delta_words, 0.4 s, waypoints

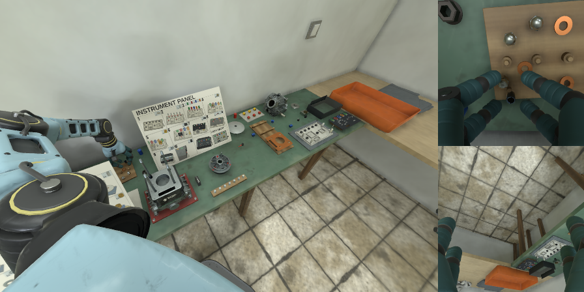R 482 323 58, 17 94 29, -85 0 52, 112, tips 19 -66 131, 19 66 131, -19 66 131, -19 -66 131. L -459 639 459, 1 100 0, -87 0 -49, 20, tips 19 18 131, 19 -18 131, -19 -18 131, -19 18 131. Base. Head 31 49. Camera 1460, 0 75 66, 100 0 0

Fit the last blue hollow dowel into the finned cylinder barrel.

R right 0t500500500i500500500m500500500r500500500 L down 15 tipaway 0 close 1i500500500m500499500r500501500 B500500500
